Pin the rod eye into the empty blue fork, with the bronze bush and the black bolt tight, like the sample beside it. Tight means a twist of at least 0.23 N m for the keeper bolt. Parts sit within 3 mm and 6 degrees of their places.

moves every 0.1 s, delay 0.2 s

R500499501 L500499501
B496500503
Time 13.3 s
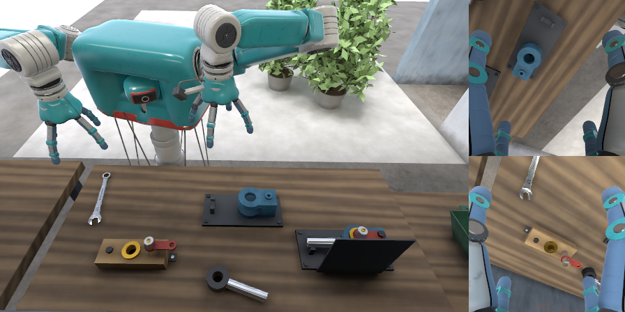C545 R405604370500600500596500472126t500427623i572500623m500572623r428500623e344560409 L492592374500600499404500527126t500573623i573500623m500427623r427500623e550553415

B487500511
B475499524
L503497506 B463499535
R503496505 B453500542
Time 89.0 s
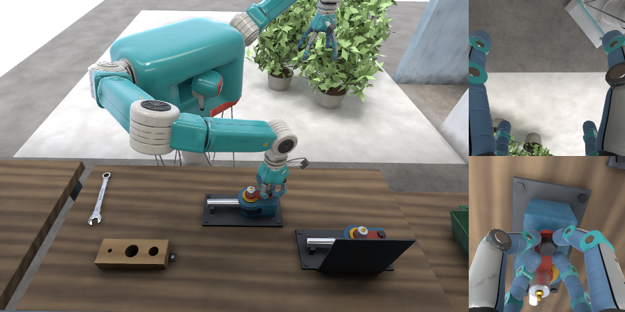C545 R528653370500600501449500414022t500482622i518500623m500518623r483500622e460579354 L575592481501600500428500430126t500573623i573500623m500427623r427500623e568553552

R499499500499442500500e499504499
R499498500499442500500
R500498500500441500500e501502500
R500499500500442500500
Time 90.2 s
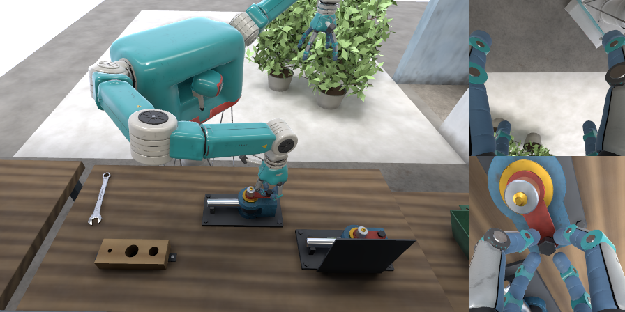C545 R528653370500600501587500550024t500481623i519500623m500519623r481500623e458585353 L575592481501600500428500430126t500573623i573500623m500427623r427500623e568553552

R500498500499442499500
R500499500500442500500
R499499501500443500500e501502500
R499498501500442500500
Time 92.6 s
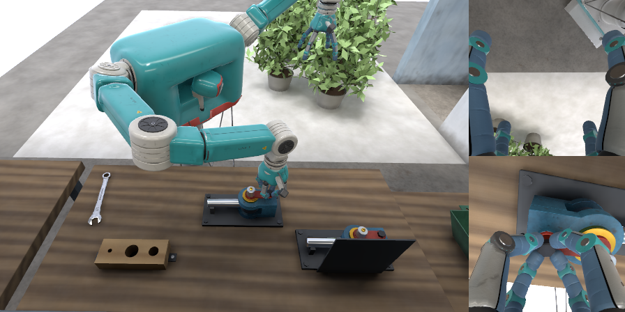C545 R528654370500600501426500567014t500486622i513500622m500514622r487500623e458588352 L575592481501600500428500430126t500573623i573500623m500427623r427500623e568554552

R500498500500554500500t500509495
R500498500500555500500t500510495r517500490
R500498500500555500500e502497501
R500498500500554500500
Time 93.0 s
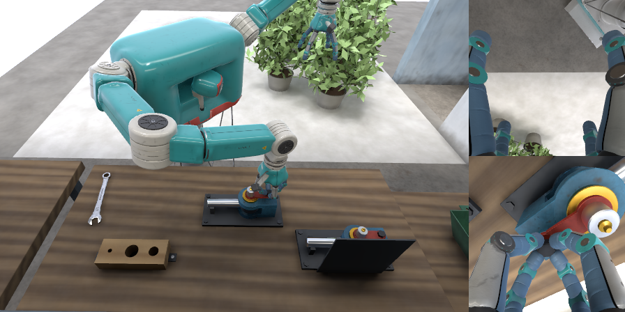C545 R528654370500600501498499600013t500487622i513500622m500513622r487500623e458587352 L575592481501600500428500430126t500573623i573500623m500427623r427500623e568553552

R499498500500554500500
R499498500500554500500e501496500
R500498500500554500500
R500498500500554500500
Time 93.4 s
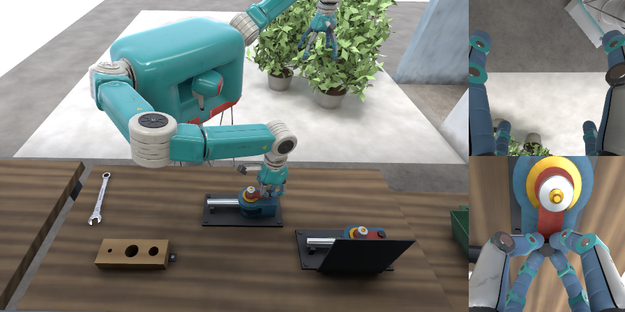C545 R528654370500600501579499562013t500487622i513500622m500513622r487500622e458586353 L575592481501600500428500430126t500573623i573500623m500427623r427500623e568553552

R499498500500555500500e500495501
R499498500500555500500
R499498500500554500500
R499498500500554500500t500508496i487500493m500487493r514500493e501496501
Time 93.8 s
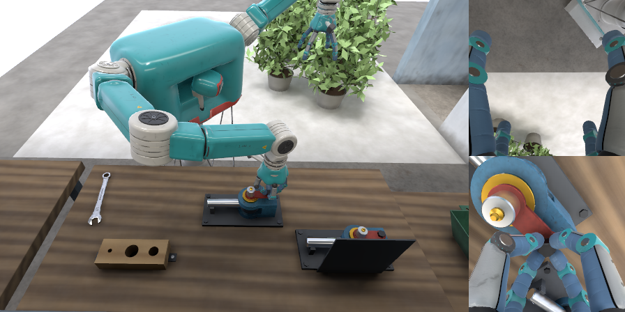C545 R528654370500600500600500495013t500487622i513500622m500513622r487500622e458585353 L575592481501600500428500430126t500573623i573500623m500427623r427500623e568553552

R499498500500554500500
R499498500500554500500t500509495i485500492m500485492r515500492
R499498500500555500500t500510494i484500491m500484491r516500491e500495501
R499498500500555500500t500509495i486500492m500486492r515500492
